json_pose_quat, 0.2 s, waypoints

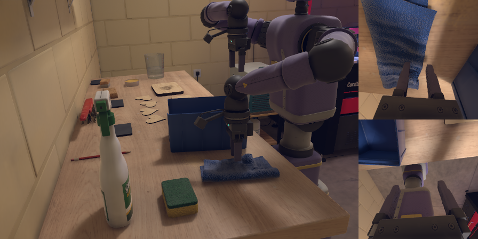R 219 -62 213, 0 0 -100, 0 -100 0, 68. L 325 202 33, 3 11 -99, -15 -98 -11, 28. Camera 598 838 408, -18 -91 -37, -98 21 -5
{"right": {"position": [0.219, -0.062, 0.213], "rotation": [0.001, 1.000, 0.000, -0.001], "gripper": 0.068}, "left": {"position": [0.325, 0.202, 0.033], "rotation": [0.057, -0.995, 0.076, -0.009], "gripper": 0.028}}

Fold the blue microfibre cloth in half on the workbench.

{"right": {"position": [0.219, -0.062, 0.212], "rotation": [0.001, 1.000, 0.000, 0.000]}, "left": {"position": [0.319, 0.200, 0.050], "rotation": [0.054, -0.996, 0.077, -0.003]}}
